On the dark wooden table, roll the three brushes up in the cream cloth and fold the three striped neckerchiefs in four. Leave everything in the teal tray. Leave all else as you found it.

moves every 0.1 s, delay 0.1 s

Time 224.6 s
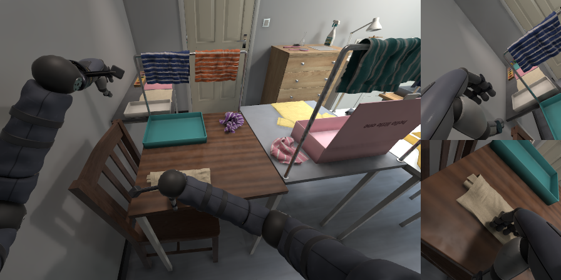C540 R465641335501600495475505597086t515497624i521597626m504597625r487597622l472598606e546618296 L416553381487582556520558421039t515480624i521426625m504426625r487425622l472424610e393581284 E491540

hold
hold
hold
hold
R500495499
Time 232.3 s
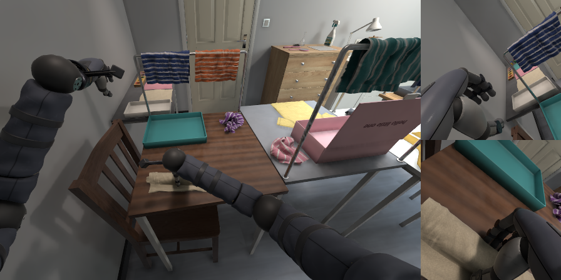C540 R466641361500600500490500600046t517498624i521559626m504558626r487554622l472554609e540610303 L416553381487582556520558421039t515480624i521426625m504426625r487425622l472424610e393581285 E491540

hold
hold
hold
hold
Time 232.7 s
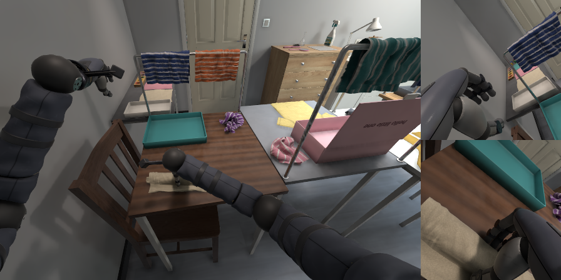C540 R466641361500600500490500600046t516498624i521559626m504557626r487554622l472554609e540610303 L416553381487582556520558421039t515480624i521426625m504426625r487425622l472424610e393581285 E491540

hold
hold
hold
hold
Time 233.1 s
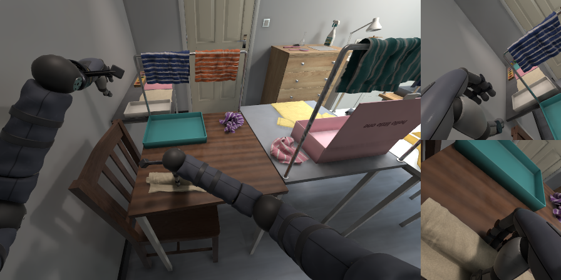C540 R466641361500600500490500600046t516498624i521559626m504557626r487553622l472554609e540610303 L416553381487582556520558421039t515480624i521426625m504426625r487425622l472424610e393581285 E491540

hold
hold
hold
hold
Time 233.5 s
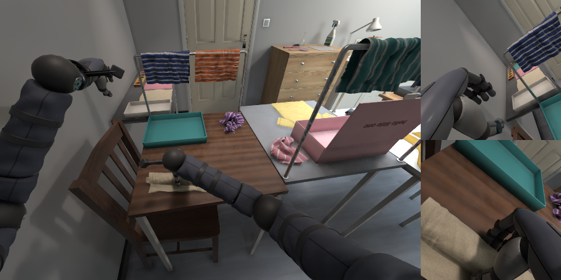C540 R466641361500600500490500600046t516498624i521559626m504557625r487553622l472554609e540610303 L416553381487582556520558421039t515480624i521426625m504426625r487425622l472424610e393581285 E491540

hold
hold
hold
hold
